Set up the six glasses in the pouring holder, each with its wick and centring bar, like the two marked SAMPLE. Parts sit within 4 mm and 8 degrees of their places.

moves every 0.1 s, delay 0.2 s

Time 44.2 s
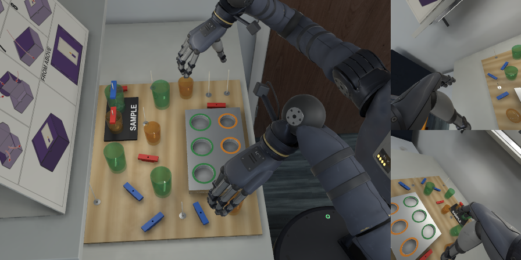C554 R511722467500600500411500454096t515488623i521606624m504606625r487607622l472604602e577727517 L528699362500600500589500546096t515512623i521394624m504394625r487393622l472396602e592673307

hold
Rm500498500
Ri498500500m500481499r500489501l500498501
Ri496500500m500456485r500458494l502476507
Ri495500500m502444462r502436467l506446496
Rm502457456r503447447l507438468
Ri498500500m502480467r502475452l504460454
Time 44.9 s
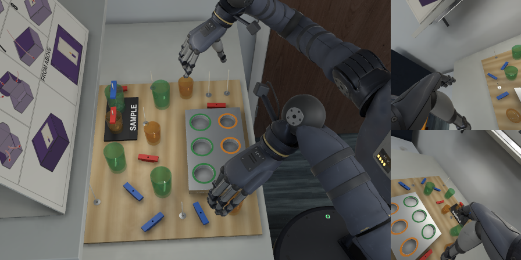C554 R511722467500600500411500454081t515488623i518606624m504563611r488565615l474579609e577727517 L528699362500600500589500546096t515512623i521394624m504394625r487393622l472396602e592673307

Rm501495486
Rm500499493l501500485
Rm500500495r500500498l501500497
Rl501500498
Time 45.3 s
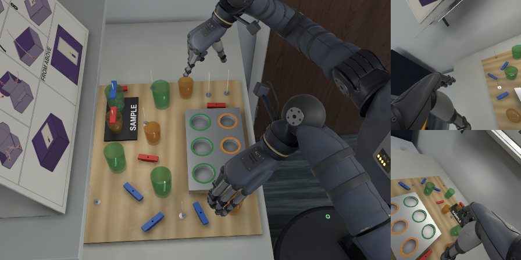C554 R511722467500600500411500454072t515488623i516605624m506543578r490540567l478539564e577727517 L528699362500600500589500546096t515512623i521394624m504394625r487393622l472396602e592673307

R499501499500499500500
R498502497500497499500l500500498
R497503495500496499500l500500498e495499498
R495504493499494499500e494500497
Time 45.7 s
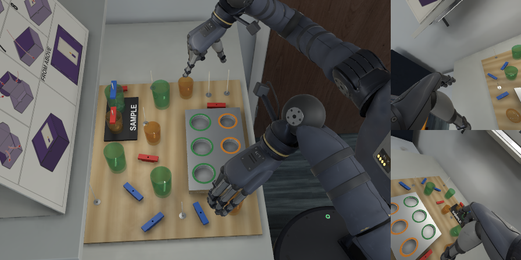C554 R511722467501600500412501452072t515488623i516605624m506543574r490540567l479539562e577727517 L528699362500600500589500546096t515512623i521394624m504394625r487393622l472396602e592673307

R493505491499493498500e493500497
R492506490499491497500e491497497
R491507489500490497500e490496497
R490508488499489498500e490496496
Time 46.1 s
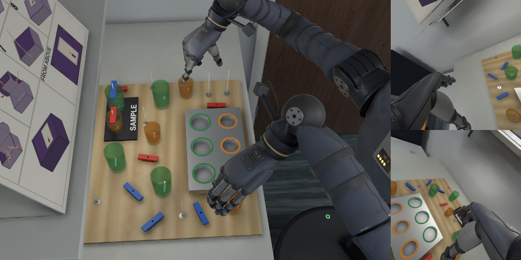C554 R508725463504600499418503443072t515488623i516605624m506543574r490540567l478539560e574726515 L528700362500600500589500546096t515512623i521394624m504394625r487393622l472396602e592673307

R490508488499489498500e490496496
R489509488499488498500e490496496
R488510488499488498500e488494495
R487511489499488498500e488493495
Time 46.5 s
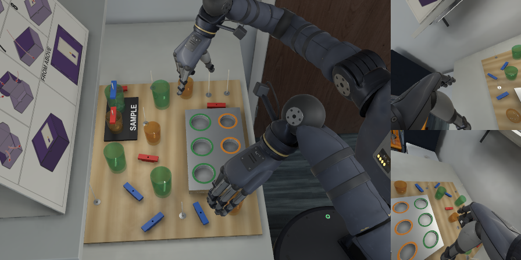C554 R504728458508600499429505430072t515488623i516605624m506543574r490540567l478539560e569724514 L528699362500600500589500546096t515512623i521394624m504394625r487393622l472396602e592673307

R487511491498489498500e490492496
R487511494498489499500e492492497
R486512496499490499500e492491497
R485512499499491500500
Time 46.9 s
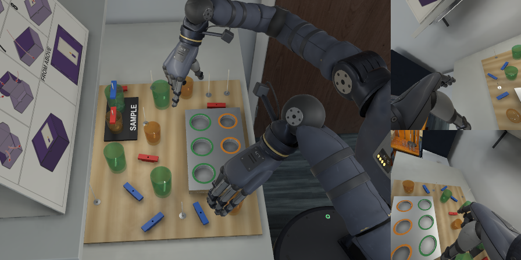C554 R498733454511599499443506418072t515488623i516605624m506543574r490540567l478539560e565720512 L528699362500600500589500546096t515512623i521394624m504394625r487393622l472396602e592673307

R485512502499492500500
R485513505499493500500e496490499
R485512509499495501500e497488500
R486511513499496502500e499489501
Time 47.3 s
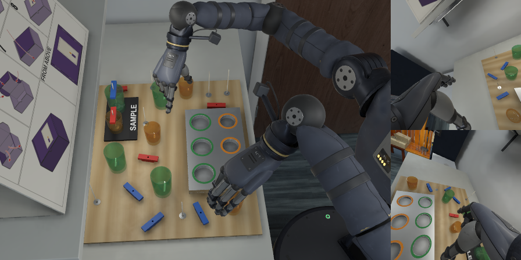C554 R492739455512599499454505412072t515488623i516605624m506543574r490540567l478539560e561716511 L528700362500600500589500546096t515512623i521394624m504394625r487393622l472396602e592673307

R486512516499497502500e499489501
R487511519500499502500e501489502
R488510521500500503500e501488503
R489510522500500503500e502490503
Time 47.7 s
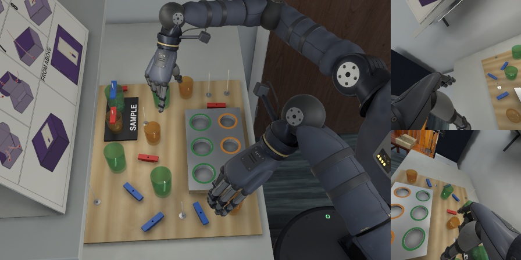C554 R486744461510600499457503410072t515488623i516605624m506543574r490540567l478539560e561711511 L528699362500600500589500546096t515512623i521394624m504394625r487393622l472396602e592673307

R490509523500500503500e501492503
R491509523501501503500e503494503
R492508523501502503500e504494504
R494507522501502503500e503495502
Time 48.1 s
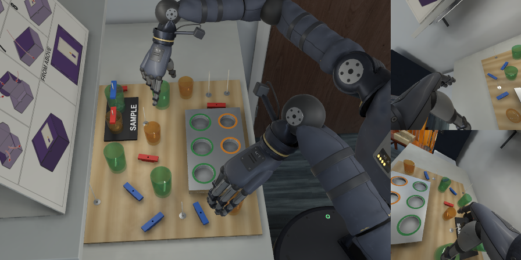C554 R481748471505600499457501410072t515488623i516605624m506543574r490540567l478539560e562708512 L528700362500600500589500546096t515512623i521394624m504394625r487393622l472396602e592673307

R495506520e503496503
R497505517501501502500
R497504514501501502500
R498503511
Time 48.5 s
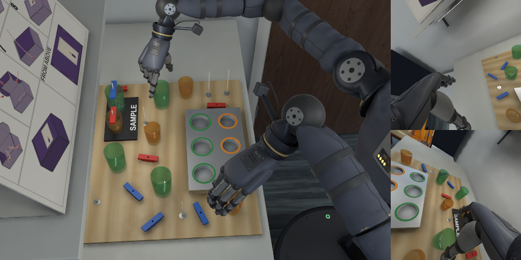C554 R478751480502600500455500411072t515488623i516605624m506543574r490540567l478539560e563706513 L528699362500600500589500546096t515512623i521394624m504394625r487393622l472396602e592673307

R499502507500501501500
hold
hold
hold
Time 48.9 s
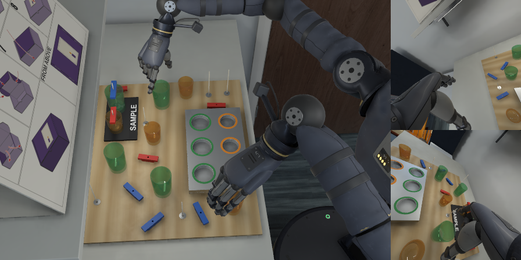C554 R478752484500600500454500411072t515488623i516605624m506543574r490540567l478539560e564705513 L528700362500600500589500546096t515512623i521394624m504394625r487393622l472396602e592673307

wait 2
R500501500t500505501i499496501
R501503500
R501505500i500496501
R500506500t500507501i500493501
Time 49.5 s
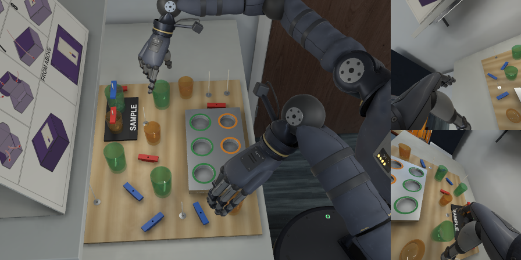C554 R478752484500600500454500411066t515492624i515602625m506543574r490540567l478539560e564705513 L528699362500600500589500546096t515512623i521394624m504394625r487393622l472396602e592673307

R500507499
R500509499t500506500i500494500
R500509500t500504500i500496500
R500508500t500503500i500497500
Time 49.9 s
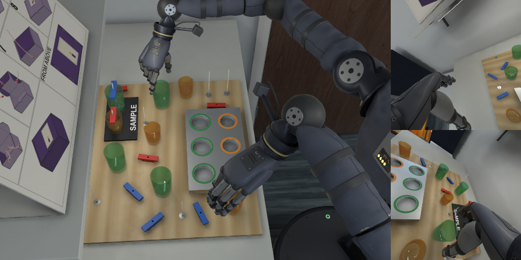C554 R478756483500600500454500411056t515498625i515595626m506543574r490540567l478539560e564705513 L528699362500600500589500546096t515512623i521394624m504394625r487393622l472396602e592673307

R500508499t500504500i500496500
R501509499t500504500i500496500
R501509499t500504500i500496500
R500508500t500504500i500496500
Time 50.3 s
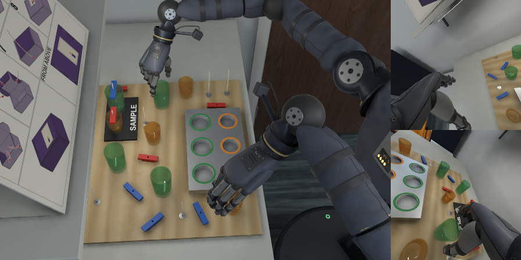C554 R478760483500600500454500411049t515503625i515590626m506543574r490540567l478539560e564706513 L528699362500600500589500546096t515512623i521394624m504394625r487393622l472396602e592673307

R500507500t500504500i500496500
R500506500t500504500i500496500
R500505500t500503500i500496500
R500503500t500503500i500496500
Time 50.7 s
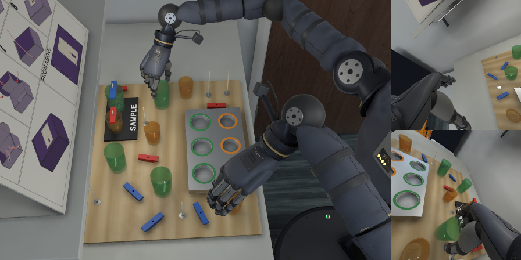C554 R478763483500600500454500411042t515507625i515585626m506543574r490540567l478539560e564706513 L528699362500600500589500546096t515512623i521394624m504394625r487393622l472396602e592673307

Rt500503500i500496500
Rt500503500i500495500
Rt500503500
Rt500503500i500501500
Rt500499500
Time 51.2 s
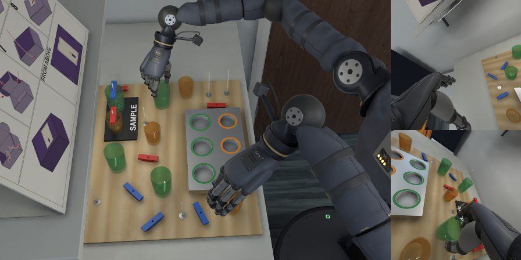C554 R478764483500600500454500411036t515511625i515580626m506543574r490540567l478539560e564707513 L528699362500600500589500546096t515512623i521394624m504394625r487393622l472396602e592673307

Rt500503500i500495500r500500499l501500499
R501499499t500507499i500489499m500500497r500500497l501500497
R502493499t500511499i501486498
R504486497i501489498m500500497r500500497
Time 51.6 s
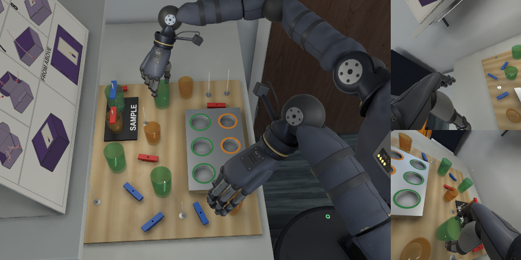C554 R478763483500600500454500411034t515512625i515579626m506543573r490540566l479539559e564707513 L528699362500600500589500546096t515512623i521394624m504394625r487393622l472396602e592673307

R511478491t500513499i501488499m500500497r500500497l501500497
R521476484m500500497
R531480477i501488499m500500497r500500497
R536487473t501513499m500500497r500500497l500500498
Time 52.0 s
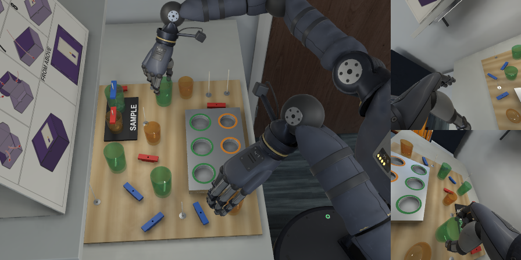C554 R482756480500600500454500411033t515512624i515578626m506544569r490540562l479539556e568700516 L527700362500600500589500546096t515512623i521394624m504394625r487393622l472396602e592673307

R538492471
R538496471m500500497r500501497l500501498
R535499473
R530501477m500500497l500501498
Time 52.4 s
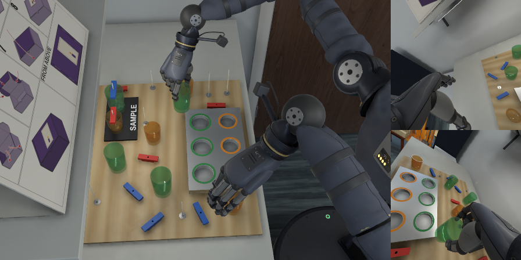C554 R498752468500600500454500411033t515512625i515578626m506544566r490540559l479539554e579686519 L528699362500600500589500546096t515512623i521394624m504394625r487393622l472396602e592673307

R522504483
R513505490m500501498r500501499l500501499
R506504496
hold
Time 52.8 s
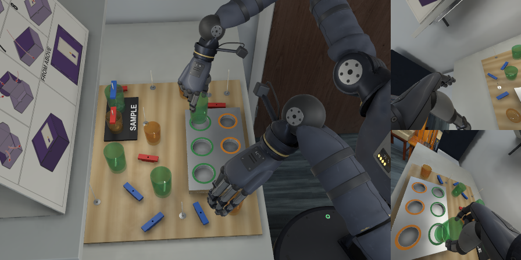C554 R508754460500600500454500411033t515512625i515578626m506544563r490540557l478540552e583681519 L528699362500600500589500546096t515512623i521394624m504394625r487393622l472396602e592673307

Rr500501499l500501499
hold
R500500499
R499505499r499502499
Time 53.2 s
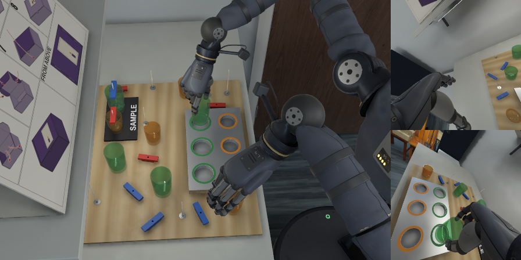C554 R509754460500600500454500411034t515512625i515578626m506545563r490542556l478542551e583681519 L528699362500600500589500546096t515512623i521394624m504394625r487393622l472396602e592673307

R499510500
R499513501
R500513501
R500511500
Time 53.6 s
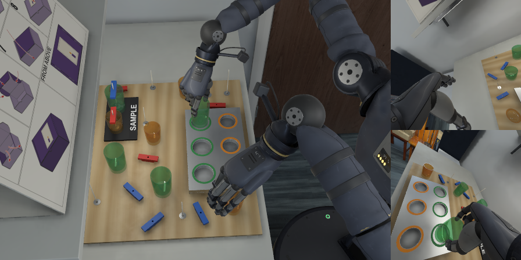C554 R508758460500600500454500411034t515512625i515578626m506545563r490543555l478542551e582683519 L528700362500600500589500546096t515512623i521394624m504394625r487393622l472396602e592673307

R500507499
R501503499
R501501500
hold
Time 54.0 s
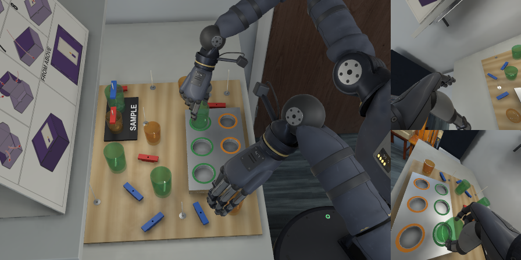C554 R508761460500600500454500411034t515512625i515578626m506545563r490543555l478542551e581684519 L528700362500600500589500546096t515512623i521394624m504394625r487393622l472396602e592673307

hold
Rt500510499i501491499
R500499500t500503500i500497500
Rt500499500i500501500
R500498500t500498500i500502500
R500491500t500497500i500503500
R499482499t500496500i500504500
R494471495t500490500i500511500m500499505r500498504l501498504
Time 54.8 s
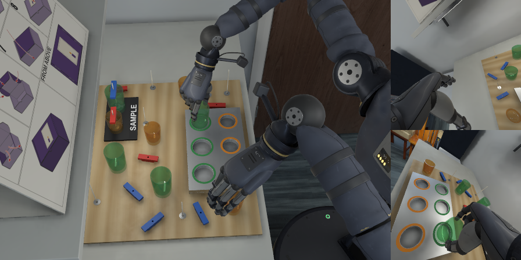C554 R508761460500600500454500411037t515511625i515580626m506545563r490543555l478542551e581684519 L528700362500600500589500546096t515512623i521394624m504394625r487393622l472396602e592673307

R487464491t500493500m500498507l500499503
R475467485m500499509r500498507l501498506
R465475479m500500506
R458487475m500501505r500500503l500500503
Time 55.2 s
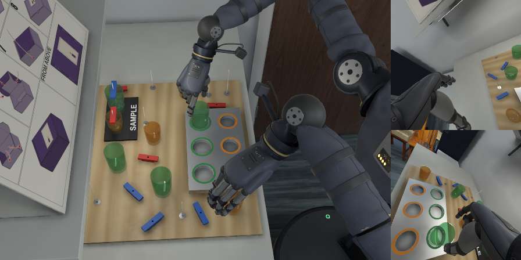C554 R504748457500600500454500411049t515502625i515590626m506543568r490541559l478540554e578686518 L528699362500600500589500546096t515512623i521394624m504394625r487393622l472396602e592673307

R455496475r500500502l500500502
R455503475r500500502l500500502e450575464
R456507473r500500502l501499502e454553456
R456508471r500500502
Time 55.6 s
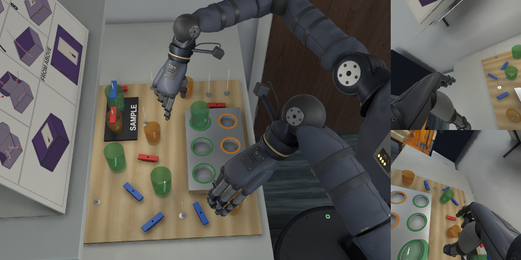C554 R486743447501600499454500411050t515502625i515591626m506544574r490541563l478540558e558715508 L528700362500600500589500546096t515512623i521394624m504394625r487393622l472396602e592673307

R457510472
R457511473r500499501
R457513473
R459513475
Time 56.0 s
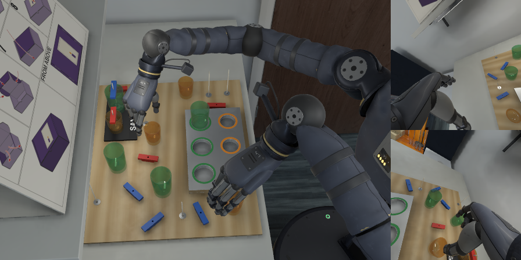C554 R468748435501600500453500411050t515502625i515591626m506544574r490541566l479539559e541725487 L528699361500600500589500546096t515512623i521394624m504394625r487393622l472396602e592673307

R463512478
R473511485
R483509491
R492505497
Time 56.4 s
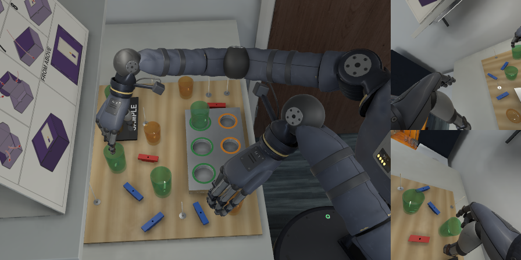C554 R451754425502600500454500411050t515502625i515591626m506544574r490540566l479539559e531724468 L528700361500600500589500546096t515512623i521394624m504394625r487393622l472396602e592673307

R497501500
hold
hold
hold
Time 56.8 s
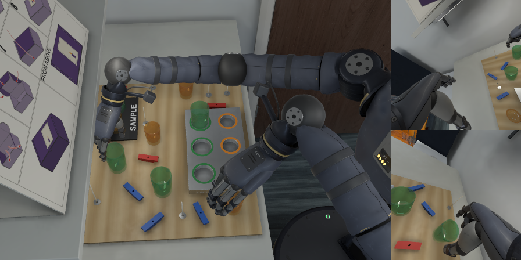C554 R448756423500600500454500411050t515502625i515591626m506544574r490540566l479539559e530723466 L528699362500600500589500546096t515512623i521394624m504394625r487393622l472396602e592673307

hold
R500504500t500504500i500498500
R500509500
R500514500i500498500
R500516499t500503500i500498500
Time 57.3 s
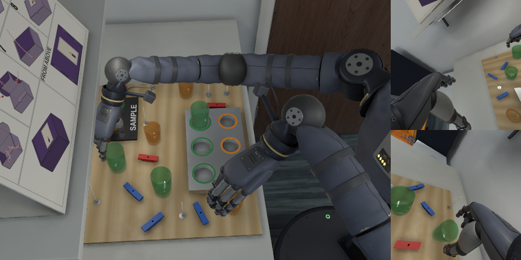C554 R448757423500600500454500411048t515504625i515590626m506544574r490540566l479539559e531724466 L528699362500600500589500546096t515512623i521394624m504394625r487393622l472396602e592673307

R500514499t500503500i500498500
R500510500t500503500i500498500
Rt500503500i500498500
Rt500503500i500498500
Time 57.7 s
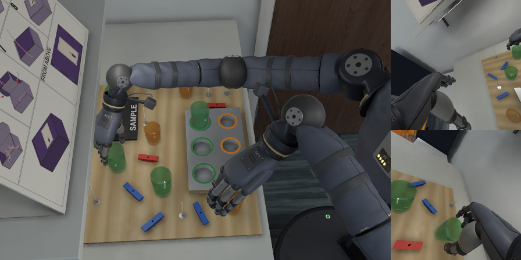C554 R448763423500600500454500411044t515507625i515588626m506544574r490540566l479539559e531727466 L528700362500600500589500546096t515512623i521394624m504394625r487393622l472396602e592673307

Rt500503500i500497500
Rt500503500
R500500500t500503500i500497500
Rt500503500i500497500
Rt500503500
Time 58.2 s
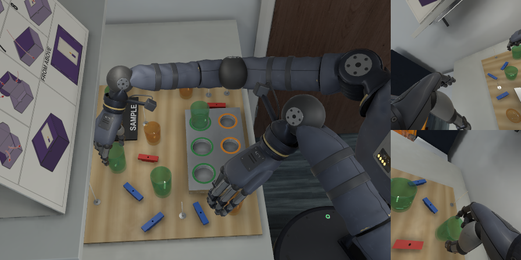C554 R448764423500600500454500411035t515513625i515583626m506544574r490540566l479539559e531727466 L528699362500600500589500546096t515512623i521394624m504394625r487393622l472396602e592673307

Rt500503500i500497500
Rt500503500i500496500
Rt500498500
Rt500503499
Rt501508499i501494499m500500498r500501498l500501498
Rt501513499i501491499m500500497r500500497l501500497
R501498500m500500497
R503492500t501513499i501488499m500500497r500500497l501501497
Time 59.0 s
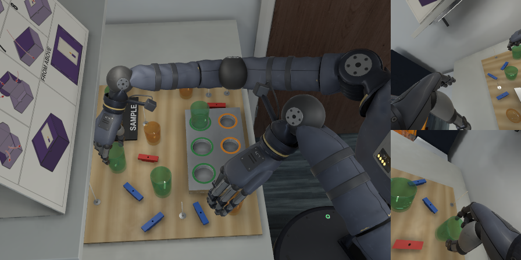C554 R448764423500600500454500411033t515514624i515580626m506544573r490540565l479539558e531727466 L528700362500600500589500546096t515512623i521394624m504394625r487393622l472396602e592673307

R506485501m500500497r500500497l501501498
R517480504m500500497l500500498
R531479507m500500497r500500497l500500498e515503536
R541483510e522503545
